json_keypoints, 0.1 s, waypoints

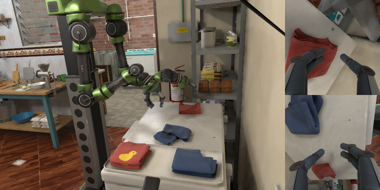R 446 -147 140, 12 11 -99, -98 16 -11, 40, tips 0 -29 145, 12 28 147, -12 28 146. L 609 195 86, 44 18 -88, 78 40 48, 40, tips 0 29 145, 12 -28 146, -12 -28 146. Base. Camera 790 -1316 598, -32 90 -30, 95 31 -9
{"right": {"points": [431.5, -159.9, 258.2, 476.1, -151.3, 143.1, 416.8, -141.9, 136.7], "thumb": [0.0, -29.5, 145.2], "index": [11.5, 28.1, 146.6], "middle": [-11.5, 27.9, 146.4]}, "left": {"points": [556.4, 173.5, 191.5, 632.6, 207.5, 100.2, 585.8, 183.3, 71.7], "thumb": [0.0, 28.9, 145.4], "index": [11.5, -28.0, 146.4], "middle": [-11.5, -28.2, 146.5]}, "base": [0.0, 0.0, 0.000]}

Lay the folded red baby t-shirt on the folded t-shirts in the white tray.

{"right": {"points": [443.3, -137.7, 254.2, 487.9, -125.1, 139.5, 428.6, -117.1, 133.1], "thumb": [0.0, -29.6, 145.1], "index": [11.5, 28.2, 146.5], "middle": [-11.5, 28.0, 146.4]}, "left": {"points": [546.0, 180.1, 199.4, 617.9, 206.1, 102.1, 568.2, 182.6, 77.7], "thumb": [0.0, 29.0, 145.4], "index": [11.5, -28.3, 146.4], "middle": [-11.5, -28.3, 146.5]}, "base": [0.0, -0.3, 0.000]}
